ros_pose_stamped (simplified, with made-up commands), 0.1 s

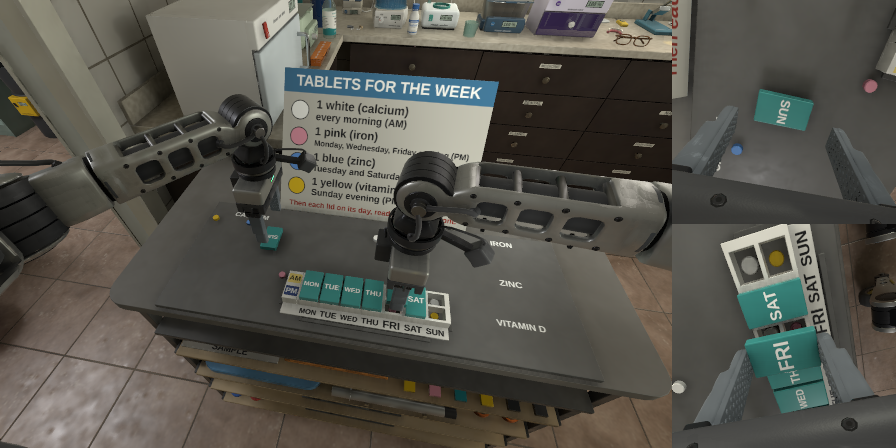R 397 -35 77, 0 0 -100, -100 3 0, 55. L 501 220 74, 0 -1 -100, -100 -3 0, 76. Base. Camera 118 16 508, 67 13 -73, 18 -98 0
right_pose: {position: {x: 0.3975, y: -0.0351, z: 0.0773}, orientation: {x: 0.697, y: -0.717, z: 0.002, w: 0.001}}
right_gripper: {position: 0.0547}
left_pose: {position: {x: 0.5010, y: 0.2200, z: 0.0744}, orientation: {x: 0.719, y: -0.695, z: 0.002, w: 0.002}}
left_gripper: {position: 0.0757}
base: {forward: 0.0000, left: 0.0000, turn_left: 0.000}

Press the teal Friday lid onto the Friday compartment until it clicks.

right_pose: {position: {x: 0.3977, y: -0.0333, z: 0.0645}, orientation: {x: 0.710, y: -0.704, z: -0.003, w: 0.000}}
right_gripper: {position: 0.0448}
left_pose: {position: {x: 0.5014, y: 0.2228, z: 0.0605}, orientation: {x: 0.719, y: -0.695, z: 0.001, w: 0.000}}
